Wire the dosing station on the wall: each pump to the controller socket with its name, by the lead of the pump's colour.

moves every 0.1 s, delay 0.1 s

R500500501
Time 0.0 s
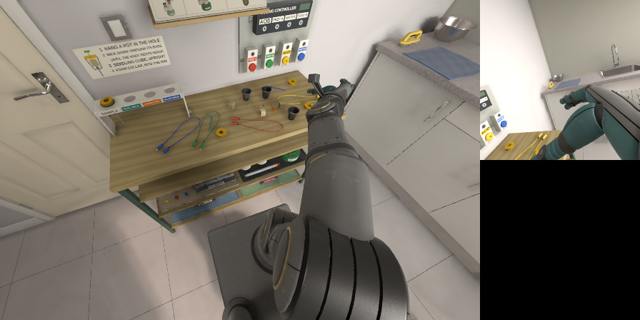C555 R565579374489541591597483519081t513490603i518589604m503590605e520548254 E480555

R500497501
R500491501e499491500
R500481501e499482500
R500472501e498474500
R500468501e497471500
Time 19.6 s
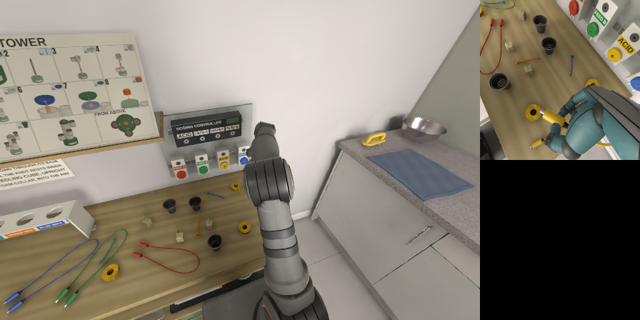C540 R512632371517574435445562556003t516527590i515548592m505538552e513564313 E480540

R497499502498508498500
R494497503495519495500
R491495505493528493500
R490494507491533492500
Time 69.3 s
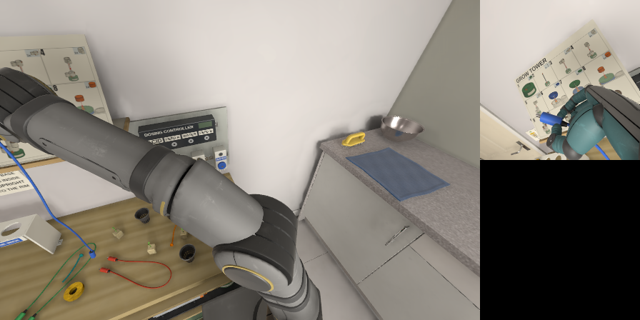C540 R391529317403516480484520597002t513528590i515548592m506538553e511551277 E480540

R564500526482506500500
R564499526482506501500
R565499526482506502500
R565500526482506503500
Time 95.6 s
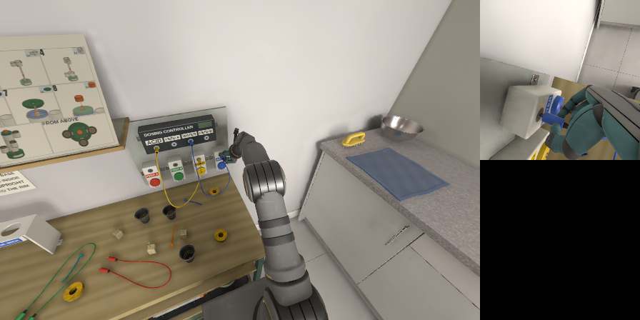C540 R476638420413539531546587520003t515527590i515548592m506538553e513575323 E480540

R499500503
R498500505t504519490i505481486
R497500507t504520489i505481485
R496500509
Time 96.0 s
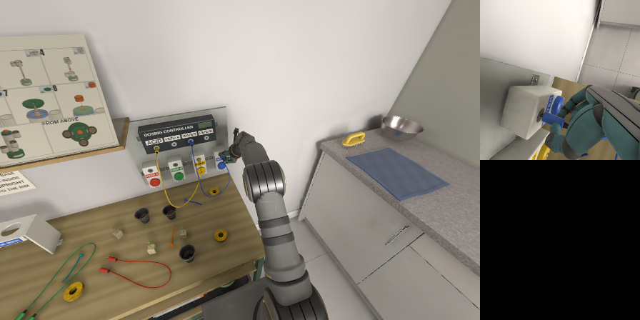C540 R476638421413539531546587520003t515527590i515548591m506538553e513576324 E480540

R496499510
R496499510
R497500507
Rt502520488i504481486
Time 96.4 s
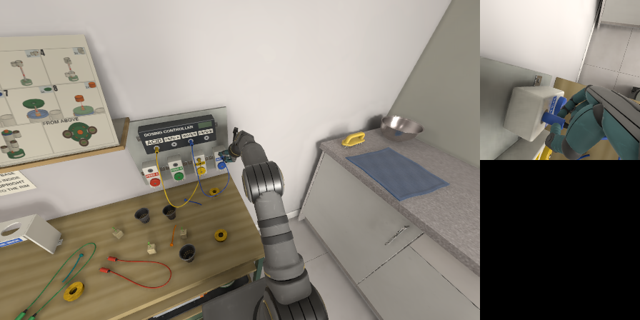C540 R475638422413539531546587519003t515528590i515548591m506538553e512577325 E480540

R498499505
R499500501
R500500499
R501500498
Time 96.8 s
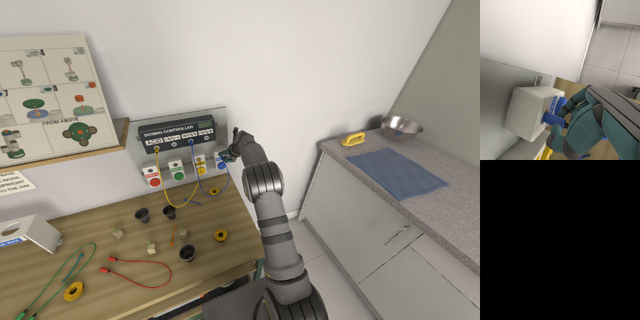C540 R475638422413539531546587520003t514528590i515548592m506538553e513577324 E480540

hold
R500499498
R500499499t503518489i504481486
Rt503514492i503485490m500500499
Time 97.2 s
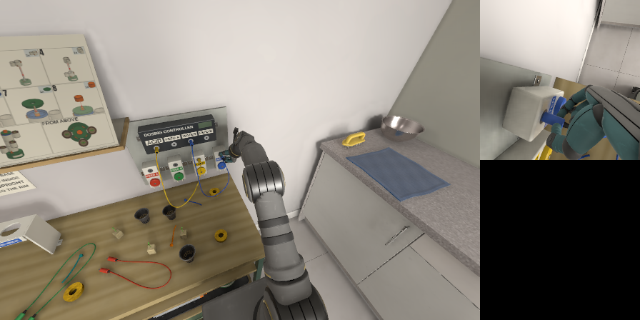C540 R476638421413539531546587520003t514528590i516548592m506538553e513576324 E480540

Rt502510495i502488493
Rt502509496i502489494
hold
Rt501507497i501492495
Rt500502499i500497498
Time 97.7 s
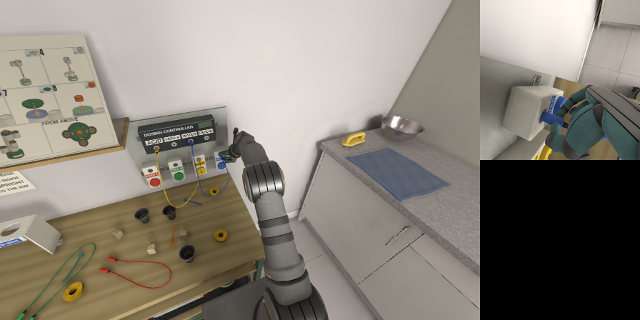C540 R476638421413539531546587520003t515528590i516549592m506538552e513576324 E480540

Rt500499500i499500500
R500500501i500501500
Rt500498500i500502500
Rt500498500i500502500
Rt499494500i499507499m500499502
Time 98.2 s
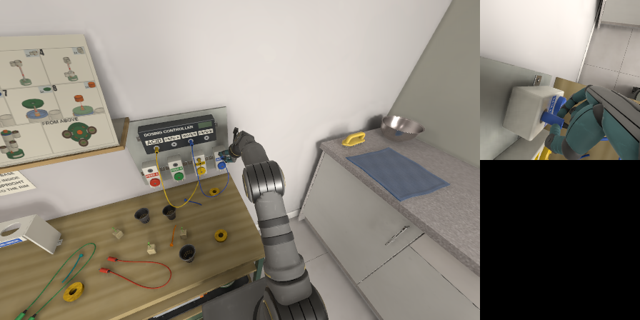C540 R476638421413539531546587520006t515526590i516551592m506538552e513576324 E480540

Rt499492500i499509499m500499505
Rt499495500i499507499
Rt500499500i499503500m500500505
Rm499500505
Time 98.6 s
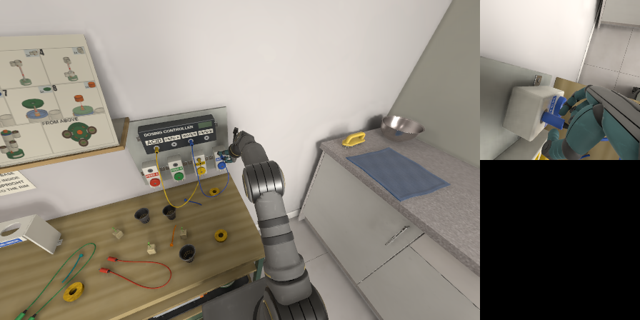C540 R476638421413539531546587520017t514519590i515559591m506537556e513576324 E480540

Rm499500505
hold
Rm500500502
R502499499
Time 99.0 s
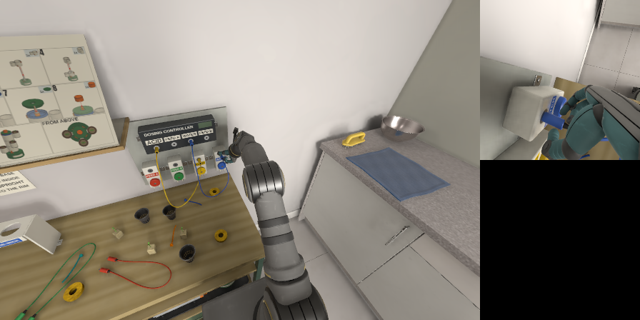C540 R476638421413539531546587520016t514520590i514559592m505537562e513576324 E480540

R507497497
R513494494
R519492489
R522492484
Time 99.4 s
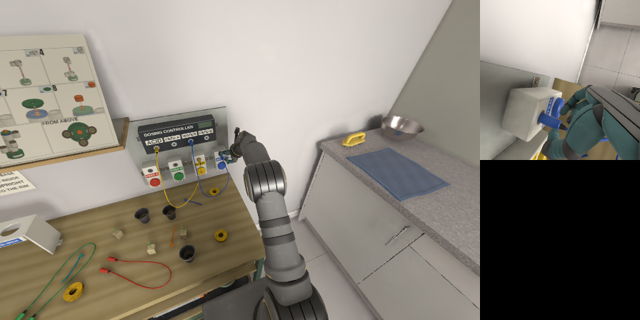C540 R478637420413539531546587520016t514520590i514559592m505537562e514574322 E480540

R522492482
R518494482
R512496487
R507498493
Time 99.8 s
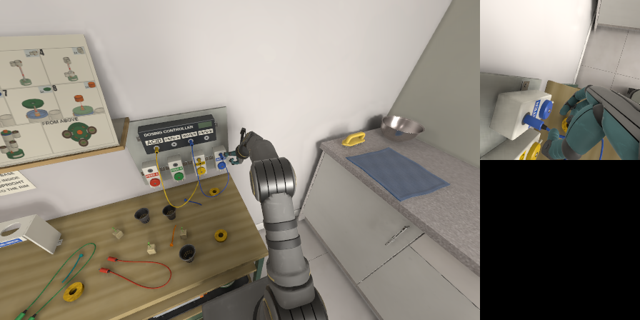C540 R484635414413539531546587520016t514520590i514559592m505537562e517568318 E480540

hold
hold
hold
R508498489
R515495477500499500500
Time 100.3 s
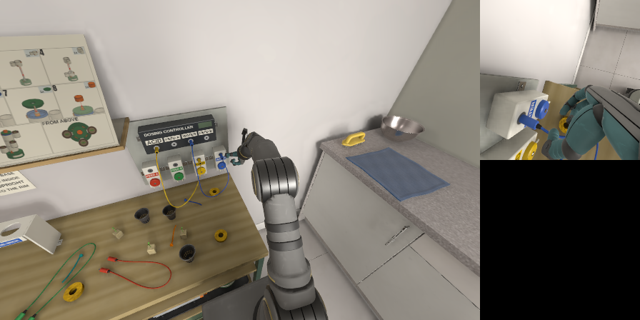C540 R485634414413539531546587520016t514520590i514559592m505537562e517567317 E480540

R520492463502494498500
R518489455503488496500
R507488457505480494500
R495488463507473492500
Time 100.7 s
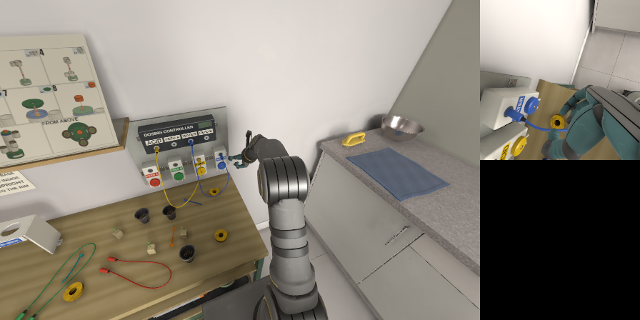C540 R490632403412540526546585525016t514520590i514559592m505537562e521560308 E480540

R486488470509468491500
R482489474509466490500
R479490475510466491500
R479492475511466492500
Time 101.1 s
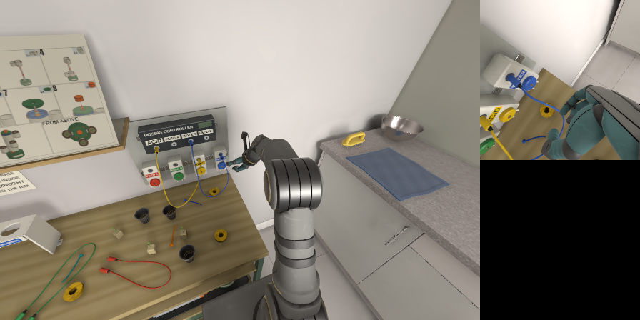C540 R487629392412548501542577547016t514520590i514559592m505537562e522557304 E480540

R478494474511466493500
R478496474512466494500
R478499474513466495500
R478501474513466496500
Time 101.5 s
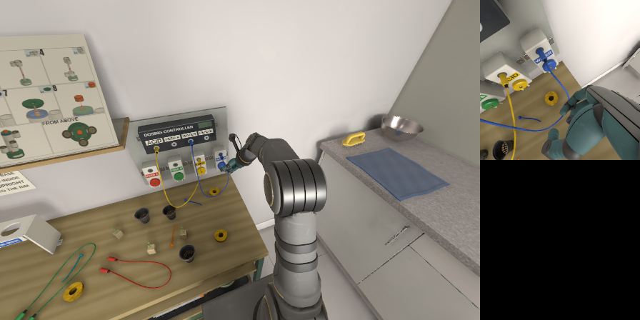C540 R480627383420556476527567569016t514520590i514559592m505537562e522556302 E480540

R478503474514466497500
R478506473513466499500
R478508473514467500500
R478510473513467502500
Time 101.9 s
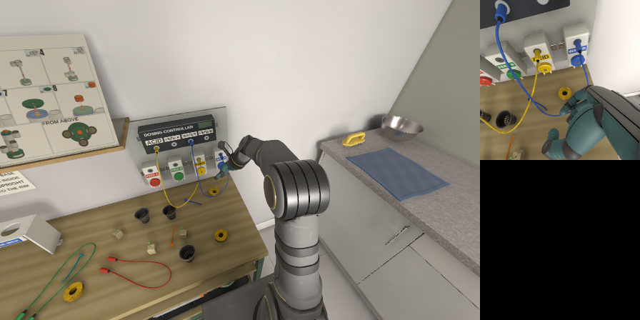C540 R473629374434563458500555583016t514520590i514559592m505537562e522555300 E480540

R478512473514467503500
R478515473513466504500
R478518472513466505500
R478520472512466506500
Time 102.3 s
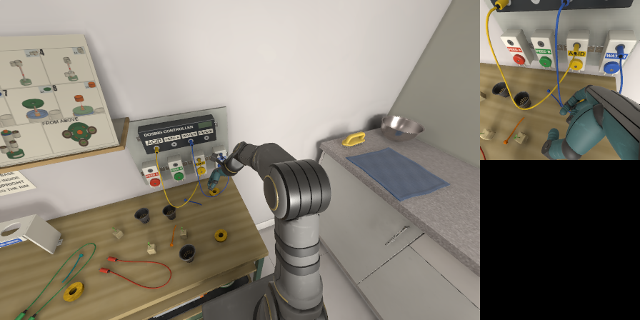C540 R467633365449568447468542585016t514520590i514559592m505537562e522556302 E480540

R478522472512466508500
R477524472511466509500e495511518
R477527472510466510500
R477530472509466511500
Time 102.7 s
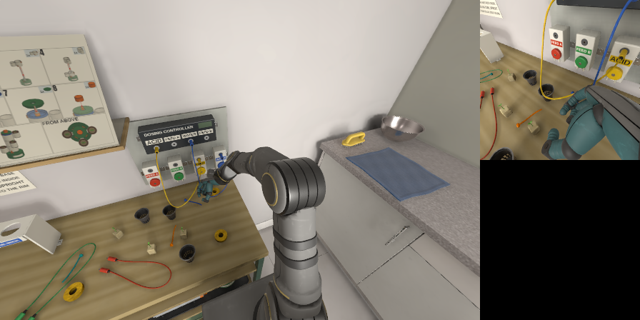C540 R460640356465572440437529572016t514520590i514559592m505537562e521559307 E480540

R478532471508466512500
R478533472507467513500
R478534472507467513500
R479534473506469512500
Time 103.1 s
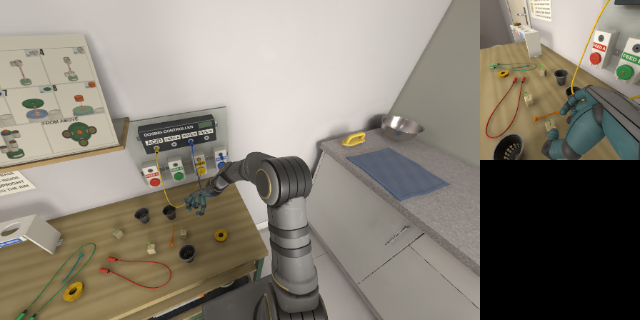C540 R454650347479574436412514546016t514520590i514559592m505537562e519566316 E480540

R482530476505473511500
R486524481504478509500
R492515488
hold
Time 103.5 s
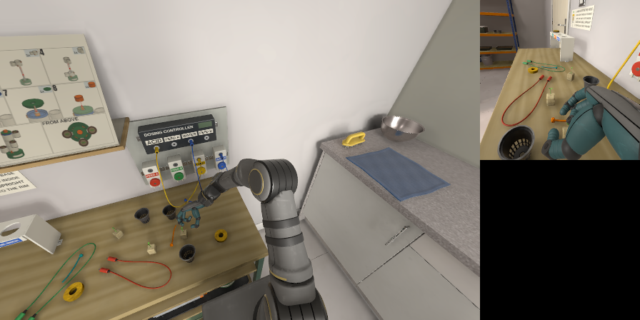C540 R448659340489575435402502519016t514520590i514559592m505537562e516574323 E480540

hold
R500500499500499500500
hold
hold
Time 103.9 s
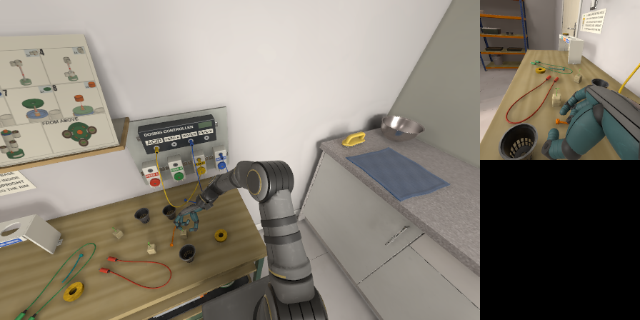C540 R448661339490576435401500515016t514520590i514559592m505537562e516574323 E480540

hold
B500505500
B500513500
R499500500 B499522500
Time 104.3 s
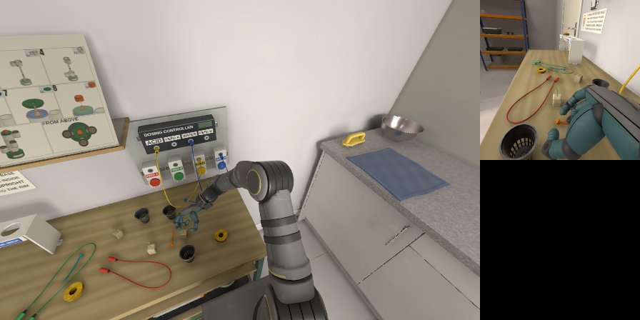C540 R447660338490576435401500515016t514520590i514559592m505537562e514574323 E480540

B499531499
B498540499
B498547499
B498554499
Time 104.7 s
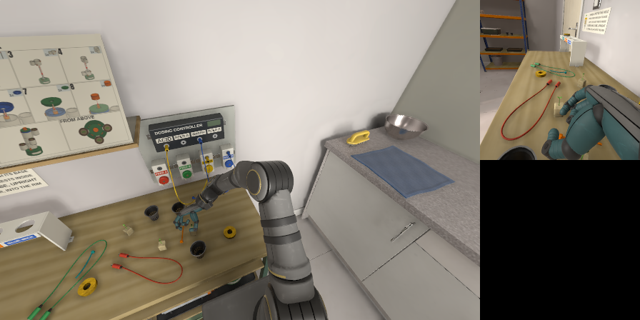C540 R448661339490576435401500515016t514520590i514559592m505537562e513574322 E480540

B498560499
B498565499
B498568499
B497570498
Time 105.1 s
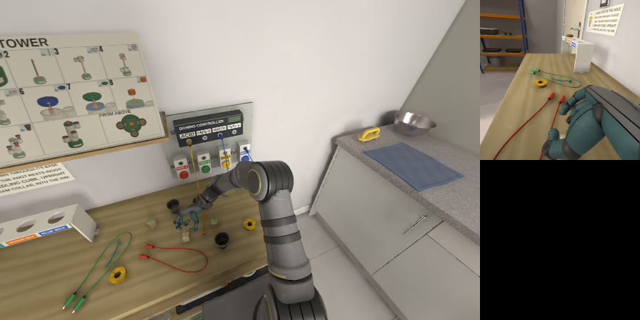C540 R448661339490576435401500515016t514520590i514559592m505537562e512574322 E480540

B497571498
B497572499
B498571499
B498568499
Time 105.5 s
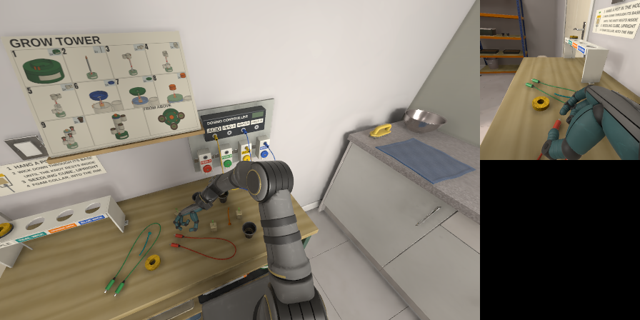C540 R448661339490576435401500515016t514520590i514559592m505537562e513574322 E480540

B498564498
B498559499
B498553499
B498546499
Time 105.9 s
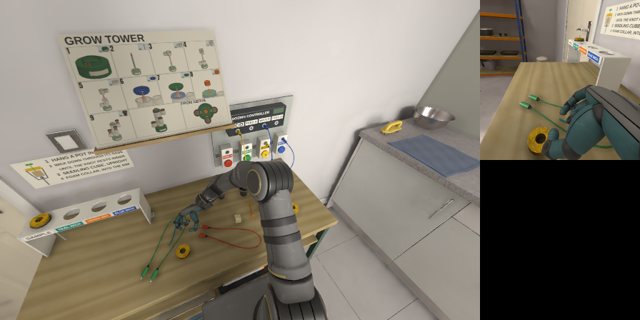C540 R448661339490576435401500515016t514520590i514559592m505537562e514574322 E480540

B498538499
B499530499
B499521500
B500512500
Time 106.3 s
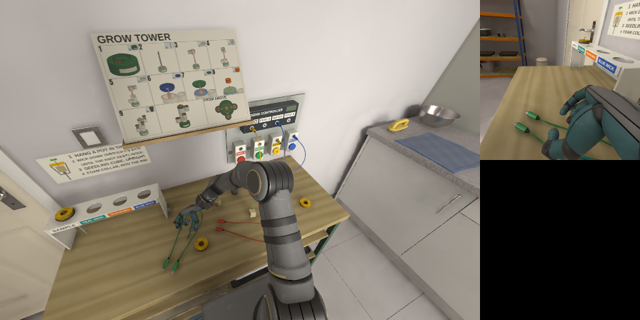C540 R448661339490576435401500515016t514520590i514559592m505537562e516574323 E480540

hold
hold
hold
hold
